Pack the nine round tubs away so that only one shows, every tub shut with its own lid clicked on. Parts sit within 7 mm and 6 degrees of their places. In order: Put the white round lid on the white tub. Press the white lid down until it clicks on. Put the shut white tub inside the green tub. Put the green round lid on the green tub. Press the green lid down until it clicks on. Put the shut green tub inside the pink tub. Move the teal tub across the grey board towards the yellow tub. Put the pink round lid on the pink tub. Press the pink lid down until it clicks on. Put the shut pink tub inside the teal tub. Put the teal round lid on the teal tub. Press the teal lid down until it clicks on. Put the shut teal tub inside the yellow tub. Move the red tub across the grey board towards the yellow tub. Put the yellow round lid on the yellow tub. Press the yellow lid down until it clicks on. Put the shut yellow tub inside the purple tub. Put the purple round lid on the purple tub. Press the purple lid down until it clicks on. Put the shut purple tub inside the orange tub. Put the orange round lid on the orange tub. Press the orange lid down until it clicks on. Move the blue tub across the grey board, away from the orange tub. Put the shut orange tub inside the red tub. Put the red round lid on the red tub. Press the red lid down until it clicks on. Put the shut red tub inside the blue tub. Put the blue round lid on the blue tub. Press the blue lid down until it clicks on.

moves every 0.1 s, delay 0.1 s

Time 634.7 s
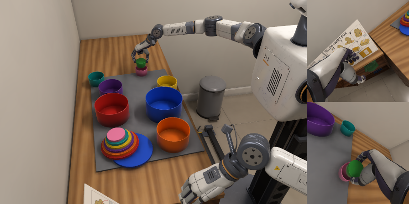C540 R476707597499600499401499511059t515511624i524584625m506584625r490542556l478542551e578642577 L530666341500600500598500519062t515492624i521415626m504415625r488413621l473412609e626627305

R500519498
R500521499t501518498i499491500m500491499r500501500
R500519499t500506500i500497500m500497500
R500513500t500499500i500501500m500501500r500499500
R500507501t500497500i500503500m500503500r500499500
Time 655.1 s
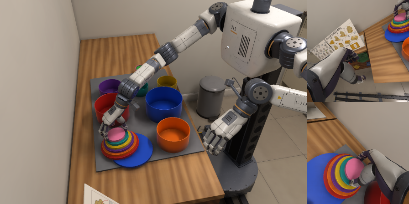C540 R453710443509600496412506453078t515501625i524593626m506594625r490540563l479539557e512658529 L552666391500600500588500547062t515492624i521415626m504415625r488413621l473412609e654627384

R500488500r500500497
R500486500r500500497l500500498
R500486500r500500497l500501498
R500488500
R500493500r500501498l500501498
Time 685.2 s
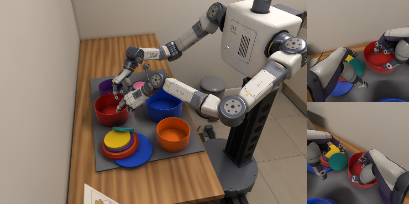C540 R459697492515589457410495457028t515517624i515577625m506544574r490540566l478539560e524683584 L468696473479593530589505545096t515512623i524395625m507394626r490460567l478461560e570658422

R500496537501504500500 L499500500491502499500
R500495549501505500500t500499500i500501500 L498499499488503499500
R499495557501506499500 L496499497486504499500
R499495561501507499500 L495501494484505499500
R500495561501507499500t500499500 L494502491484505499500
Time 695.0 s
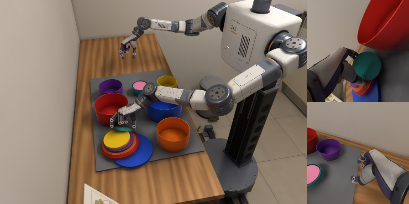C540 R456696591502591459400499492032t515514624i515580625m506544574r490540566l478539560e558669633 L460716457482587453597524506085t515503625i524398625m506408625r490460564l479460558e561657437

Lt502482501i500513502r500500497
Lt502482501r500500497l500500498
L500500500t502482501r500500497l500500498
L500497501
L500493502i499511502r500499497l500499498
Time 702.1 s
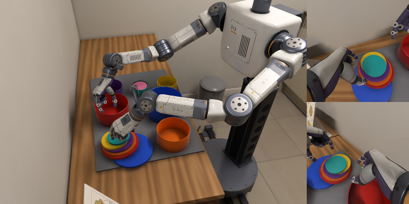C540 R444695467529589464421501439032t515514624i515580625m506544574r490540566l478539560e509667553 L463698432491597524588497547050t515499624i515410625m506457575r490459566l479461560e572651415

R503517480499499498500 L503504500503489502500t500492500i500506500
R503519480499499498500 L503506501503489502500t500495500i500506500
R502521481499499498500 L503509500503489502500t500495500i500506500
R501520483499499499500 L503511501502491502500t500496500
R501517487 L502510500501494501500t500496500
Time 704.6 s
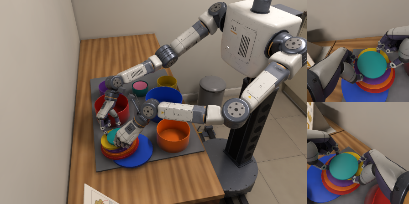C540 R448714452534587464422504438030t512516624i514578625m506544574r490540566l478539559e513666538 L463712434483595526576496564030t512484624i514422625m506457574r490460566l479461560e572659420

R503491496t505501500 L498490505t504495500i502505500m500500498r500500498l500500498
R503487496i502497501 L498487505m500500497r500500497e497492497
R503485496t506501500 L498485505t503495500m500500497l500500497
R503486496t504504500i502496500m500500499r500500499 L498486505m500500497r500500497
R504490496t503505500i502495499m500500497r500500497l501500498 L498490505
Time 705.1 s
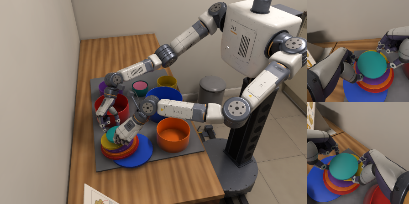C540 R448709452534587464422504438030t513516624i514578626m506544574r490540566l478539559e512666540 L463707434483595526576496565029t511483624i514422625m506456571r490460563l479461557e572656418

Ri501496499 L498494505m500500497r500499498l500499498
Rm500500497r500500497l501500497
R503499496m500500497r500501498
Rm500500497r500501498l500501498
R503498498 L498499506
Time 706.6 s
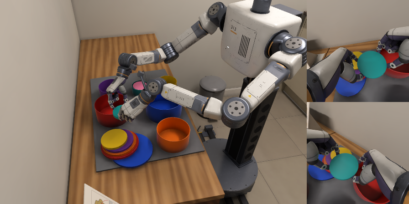C540 R456698484520589458412498453029t511517624i513578625m506544569r490541561l479540555e519681576 L468697463481594528586502551029t511483624i514422625m506456568r490459561l478460555e571658420

R520496553500508503500 L509497558500511504500
R519496553500508503500 L509497559501511504500
R519496554499508503500 L510497560501511504500
R519497554499509504500 L510498560501510504500
R520498554499509504500 L510498561501511505500e490505522
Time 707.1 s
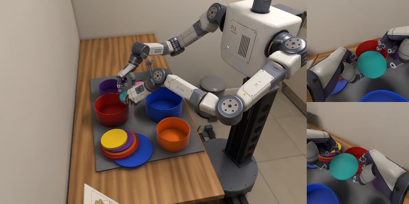C540 R464697510508589456406492466029t511517624i513578625m506544569r490541561l479540555e532682602 L472696488480593531593508537029t511483624i514422625m506456568r490459561l478460555e568661428

R520498553499509504500 L510499560501511504500
R520502553500508503500t505504500 L510502560501511504500
R519506552500508503500 L510506560501510504500e491505527
R519510550500508503500r500500499 L510511559500510504500e487495524
R518513548499508503500 L509512557501510504500t504496500r499500499e484486522
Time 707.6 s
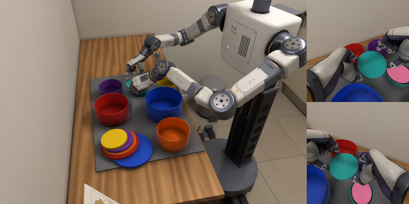C540 R471698536496590456403486481029t511517624i513578625m506544569r490541561l479540555e551677624 L476698513479592534596514522029t511483624i514422625m506456568r490459561l478460555e564662438

R516514543499507503500 L509513551501509504500e487490522
R514514537499506503500t504504500i502495500m500500499l500500499e543499514 L508513545501508503500
R512514529500505502500 L507514538501507502500
R509513522500504502500 L506514531501506502500e501514521
R507512515 L504512524e503513517
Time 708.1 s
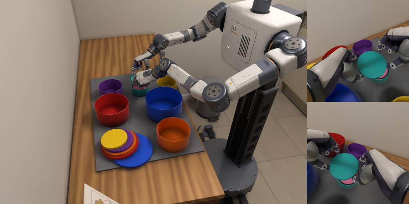C540 R476705554488589456402482491029t511517624i513578625m506544568r490541560l479540554e569676631 L479704531479591536598518512029t511483624i514422625m506456568r490459560l478460555e560662447

R505510509500501501500 L504509518501503501500e503510513
R503506503 L502505512
L502502508
Ri502496500
R501500496t504503500m500500501
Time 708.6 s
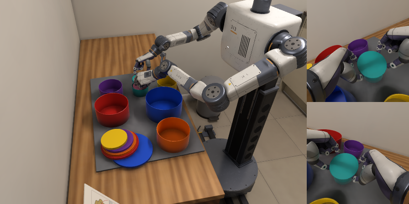C540 R477707558486589457402482493029t511517624i513578625m506544568r490541560l479540554e573676632 L479707534479591537598519510029t511483624i514422625m506456568r490459560l478460555e561664450

Rl500500501
R501503496499499500500 L502502506
R501508496 L502507506
R501512496 L502511505500501500500
R501512496 L501511505
R500510496 L500509505
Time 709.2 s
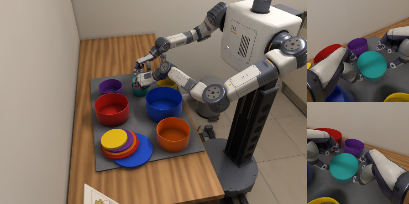C540 R477711558487589456402482492029t511517624i513578625m506544569r490541560l478540555e574677631 L479711534479591536598518510029t511483624i514422625m506456568r490459560l478460555e562666451

R499506496 L500506506
R498503496 L499503506
R497501496 L498501505
R496501496499500497500 L497500505501502498500
R495502496499500494500 L496501505501501494500
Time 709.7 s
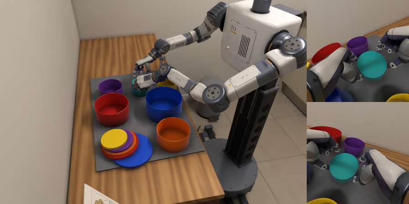C540 R476713558487589456402482493029t512517624i513578625m506544569r490541560l478540555e573678630 L478713534480591536598518510029t511483624i514422625m506456568r490459560l478460555e562666452

R495503496500499491500 L495502506502501491500
R495504496500499489500 L496503506502501489500
R496504496500499489500t504504500m500500499l501500499 L497503505502501489500
R497504496500499489500 L497503505502501489500
R498504496500499492500i502495500 L499503506501501492500
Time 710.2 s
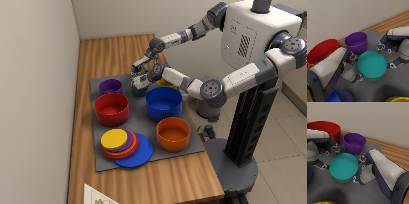C540 R475715557502590457400499493029t511517624i513578625m506544568r490541560l479540555e564674632 L476715534495592538599501510029t511483624i514422625m506456568r490459560l478460555e559663456

R500504496 L500503506501501496500
R501504500500500498500i502496500m500500501l500500501 L501502502t504497500i501504500m500500501r500500501l501500501e499497499
R501501507t504501500i502499500m500500503r500500502l500500502 L502501495t504500500i501501500m500500503r500500502l500500502
R500500510t503498500i501502500m500500506l500498503 L502500490t504502500i501499500m500500505r500500504l500500503
R499500511t502496500m500500506l500498503 L502500489t502503500i501498500m500500505r500499503l500500502
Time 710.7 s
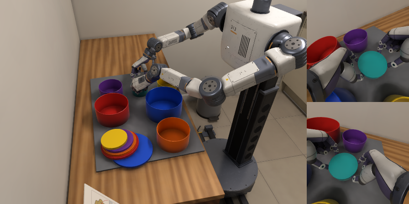C540 R475716559506590457400503493028t515517624i515577625m506544571r491541562l479540556e562672633 L477716532498592539600498509029t514483624i515423625m506457571r490459562l478460557e558662455

R499496506501499502500r499500502 L501496493501500501500r500500502l500500502
R499489502502499504500l500500502 L501490498502500503500r500500502
R500486494501500504500r500500502 L500488505503500504500
R501489487498500502500r500500502 L499491512504500503500l501501501
R502496483496500501500 L499496516504500501500r500501501
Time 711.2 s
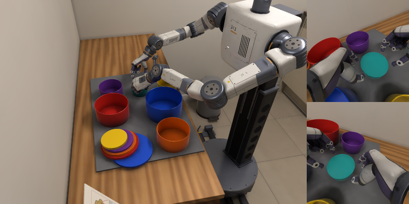C540 R474712559502591458400499492033t515513624i515579625m506544575r490541565l478538559e563672633 L477712532495591542600501509032t515486624i515421625m506457574r490459565l478460559e559662452

R501501485496500500500 L498500515504500500500
R501505490497500500500r500499501 L499505510503500500500
R500508495 L500509505
R501510499499500500500r500500501 L500511501
R501512500t500501500 L500513500
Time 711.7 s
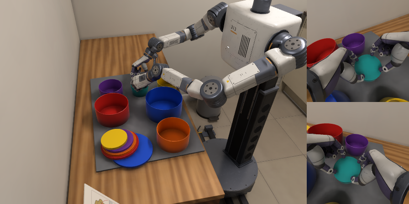C540 R475713555502589454400498492033t515513624i515579625m506544575r490540566l478538559e563675631 L476713537494589546600502509032t515486624i515420625m506457574r490460566l479461559e560664456

R500515500 L500515500500500500500
R499517499 L499518500t500501501i499500500
R499518499 L499519500
Rt499499501 L498518501t498503501
R499514499 L497515502t498504501
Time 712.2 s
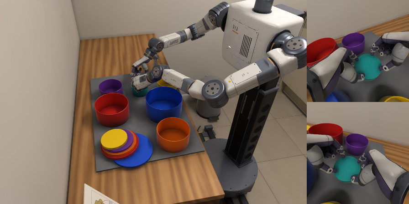C540 R475713555503588454400498491032t516515623i515580625m506544575r490540566l478538559e562674631 L477713536495588547600502508031t517483624i515419625m506457574r490460566l479461559e560664456

R499509499t498498502i500500501 L497509502i499502500e500501501
R499503499 L497503501t497505501e499499499
R499498499t498497501 L498498501t497505501e499498498
R499496503501501501500 L500495497499499501500e499497495
R499494509503501501500 L501494491497499501500e500496492
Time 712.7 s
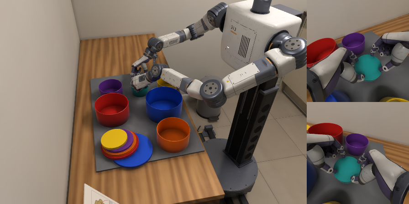C540 R474713555503589454400499492033t515513625i515580626m506544575r490540566l478538559e563674631 L476713537495589546600501509035t514488625i514421625m506457574r490460566l479461559e559663455

R500496514504500501500 L502496485496499500500t500499500i501499500e500495489
R499500516504500501500t500501499 L502500484495500500500t501498499
R499503513503500501500 L500503487
R499503507 L500503493
R499501502501500500500
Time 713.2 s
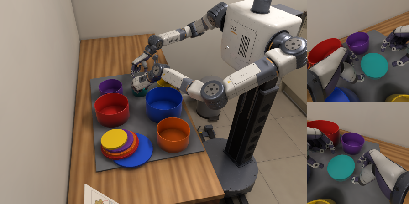C540 R474712561502591459400498492033t514514624i515580626m506544575r490540566l478538559e564671634 L477712530495591541600502510034t514487624i515420625m506457574r490460566l479461559e559662451

hold
R500500500
R500502500t500501500i500498499 L499502500t501499500i500501500
R500507498t501505500i501494499m500500498r500500498l501501499 L499507500t501495500i500505500m500500499r500500499l500500499
R501511497t501500500i500499499m500500499r500500499l501501500 L500512501t501500500i500501500m500500501r501500500l501500500
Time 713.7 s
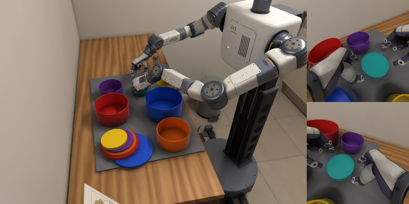C540 R474713561502591459400499492031t515515624i515577625m506544574r490540566l479539559e563671633 L477713530495591541600502509032t515486624i515421625m506457574r490460566l479461559e559662451

R501512496t501505500i501496500m500500499l500501500 L500513502t500495500i500504500m500500499r500500499
R500510496t500501500i500501500m500500501r500500501l500500501 L500510504t500500501i500501500m500500501r500500501l500500501
R500505494t500501500 L499505507t500495500i500505500m500500499r500500499l500500499
R501502490 L499502510t500501500i500499500m500500501r500500501l500500501
R502500488 L499500511i500499500
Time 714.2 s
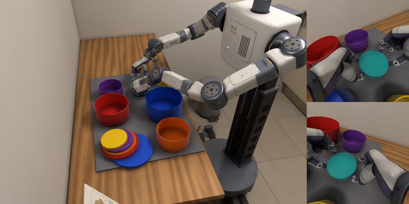C540 R474717558502591459400499492028t515517624i515577625m506544574r490540566l479539560e563674631 L476717532495591541600502509026t515482624i515425625m506457574r490460566l479461559e560664454

R501500489 L500500512i500498500l500500501
R501499491 L500498510500500500500
R501497493t504500501i501499501 L501496509
R501495494t506500501i502498501 L501494508t506499501
R502492495t507500501 L502491508
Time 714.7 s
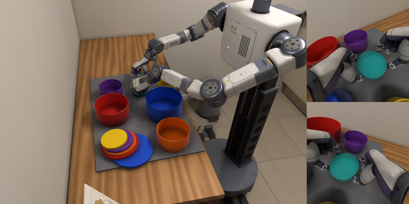C540 R474716557502592460400499493029t511517624i513579625m506544574r490540566l479539560e563675630 L476717534495592539599501511030t510484624i513422625m506457575r490460567l479461560e559664456

R504488495t508500501i503497501 L504486508t508498501i503501501
R508484496i503496500 L507482509t509498501i503502501
R514481497t509500500 L514479510t510498500e498494492
R520482497t509500500i503496500 L520479511t510498500i503503500
R523485497499499500500t510501500i504496500 L522483511t511498500i503503500
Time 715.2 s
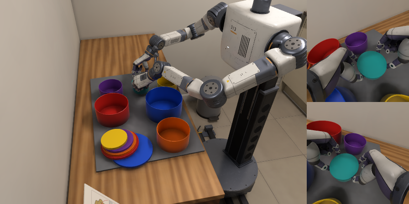C540 R478709557501592460400498493030t512516624i514578625m506544574r490540566l479539560e565673633 L480710534494592539599501511030t511484624i514422626m506457575r490460567l479461560e559662452

R521490497i504496500e514494507 L521488511t511498500
R514494496t510502500i504495500 L514492511t512497500i503503500
R507498495t510502500 Lt513497500i503504500
hold
Rt504505500i501495500m500500499r500500499l500500499 Lt513496500
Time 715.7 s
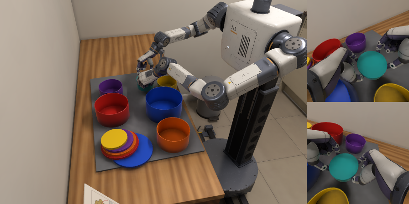C540 R483707558501592460400498493030t513516624i515578625m506544574r490540566l479539560e569671635 L485707535494592539599501511031t512485624i515422626m506457575r490460567l479461560e560662449

Rt503507499i501493499m500500497r500500497l500500497 Lt514495500
R503498494t503507499l501500497 L503496509
R505492494499498500500t505505500m500500497r500500497 L505489510502500500500
R508483495499496500500m500500497r500500497l501501498 L509481510501498500500t512494499i502504499
R515474496498492499500 L520471512501494500500
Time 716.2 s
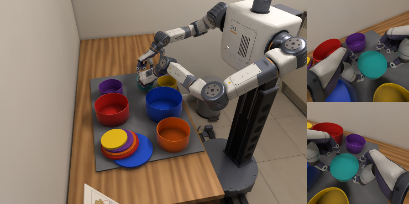C540 R484704558502592460400498492029t509518624i513579625m506544570r490540562l479539556e569670636 L486705535494592539599501512031t515485624i515423625m506457575r490460567l479461560e559661449

R523469498498487499500t506504500i502492500m500500497r500500497l500500498 L531466514501490499500t512493499e497496503
R532473499498482498500m500500497r500501498l500500498 L543470516502485499500t504494500i500504500m500500499r500500499l500500499e499501507
R537482500499480498500 L550479518501482499500t501493500i500506500m500500497r500500497l500500497e500506515
R540491499499479498500 L553489518501480499500l501500497e502512522
R539498499498479498500 L552495518501481499500m500500497r500500497e503514527
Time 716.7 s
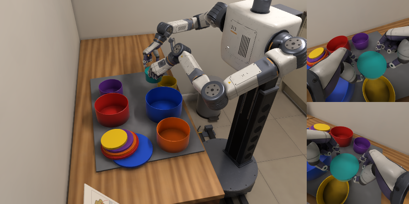C540 R497694561513592462405500468028t509518624i513579625m506544566r490541560l479540554e575661642 L504694539486592536593500536030t511484624i513423625m506457572r490460564l479461558e560663452

R535503498498480498500 L545500516501483499500t504494500m500500497r500500497l501499497e504514527
R530506498498483498500 L537504515500486499500t505495500i502506500m500500497r500500497e505513525
R524508497499487498500i502493499r500501499l500501500 L527506512500490499500m500500497e504510521
R518508496499491498500t506504500 L518506510501494499500t505496500i502505500r500499498l500499499
R512506495i502494500 L509504507501497500500
